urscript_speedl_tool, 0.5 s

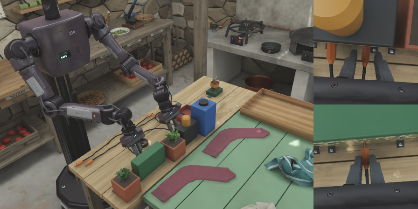R -152 958 1030, 27 93 -25, -68 0 -73, 12. L 25 959 1199, 28 93 -26, -68 0 -73, 30. Base. Camera 1014, -4 55 84, 100 7 0

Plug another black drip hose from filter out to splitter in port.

speedl(in_tool([0.048, 0.000, 0.010, -0.01, 0.02, 0.00]), a=5) # right
rq_move(255) # right
speedl(in_tool([-0.010, -0.002, -0.070, 0.00, 0.00, -0.05]), a=5) # left
rq_move(186) # left
set_base([-0.001, 0.000, 0.000])
